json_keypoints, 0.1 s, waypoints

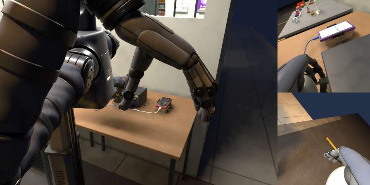R 304 -457 538, 0 0 -100, 100 0 0, 96, tips 15 -12 123, 21 106 124, 4 106 125, -13 107 122, -28 104 102. L 49 550 44, 8 29 -95, 96 -28 -1, 4, tips 14 -33 107, 18 -59 109, 7 -45 63, -10 -43 56, -22 -42 51. Base. Camera 280 -720 675, -5 91 -41, 100 6 2
{"right": {"points": [304.3, -457.6, 658.2, 246.4, -457.3, 538.2, 362.4, -457.3, 538.3], "thumb": [14.9, -12.0, 123.1], "index": [21.1, 105.7, 124.2], "middle": [3.9, 106.2, 125.3], "ring": [-12.5, 106.7, 121.6], "little": [-28.2, 104.4, 102.2]}, "left": {"points": [39.6, 514.5, 158.6, 60.5, 546.6, 44.2, 37.7, 553.1, 44.3], "thumb": [14.1, -33.3, 106.6], "index": [18.1, -59.3, 109.0], "middle": [6.8, -44.6, 62.6], "ring": [-10.0, -43.1, 55.7], "little": [-21.9, -41.9, 50.8]}, "base": [0.0, 0.0, 0.000]}

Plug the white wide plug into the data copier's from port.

{"right": {"points": [305.9, -454.4, 658.7, 247.9, -454.3, 538.7, 363.9, -454.3, 538.7], "thumb": [14.9, -11.9, 123.1], "index": [21.1, 105.6, 124.2]}, "left": {"points": [43.9, 522.7, 158.4, 63.4, 555.5, 44.2, 44.2, 561.1, 44.3], "thumb": [18.8, -52.7, 94.9], "index": [23.0, -37.9, 93.0], "middle": [6.8, -44.7, 62.6], "ring": [-10.2, -43.4, 55.5], "little": [-21.3, -41.0, 51.5]}, "base": [0.7, 0.0, -0.001]}
